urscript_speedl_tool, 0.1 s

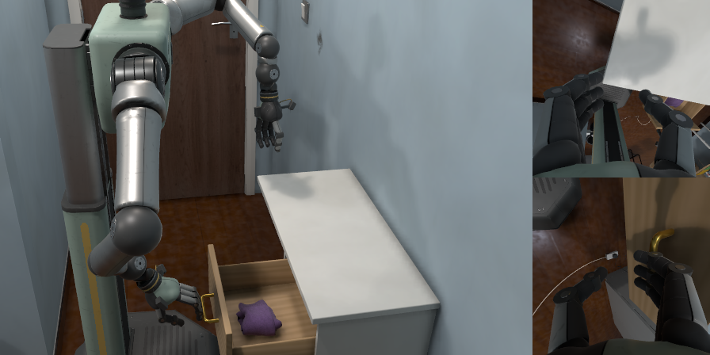R -179 1105 1186, 56 82 13, 80 -57 16, 38, tips 0 -30 145, 23 26 146, 0 26 146, -23 27 146. L 42 865 1735, 9 98 -18, 44 -21 -88, 52, tips 0 36 145, 23 -34 146, 0 -34 147, -23 -34 147. Base. Camera 1805, 1 50 87, 100 -3 0

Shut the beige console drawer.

speedl(in_tool([0.000, 0.146, 0.104, 0.00, 0.00, 0.00]), a=5) # right
rq_move(175) # right
set_thumb([0.000, 0.000, 0.000]) # right
set_index([0.000, 0.000, 0.000]) # right
set_middle([0.000, 0.000, 0.000]) # right
set_ring([0.000, 0.000, 0.000]) # right
speedl(in_tool([0.000, 0.000, 0.000, 0.00, 0.00, 0.00]), a=5) # left
rq_move(148) # left
set_thumb([0.000, 0.000, 0.000]) # left
set_index([0.000, 0.000, 0.000]) # left
set_middle([0.000, 0.000, 0.000]) # left
set_ring([0.000, 0.000, 0.000]) # left
set_base([-0.003, 0.002, 0.00])
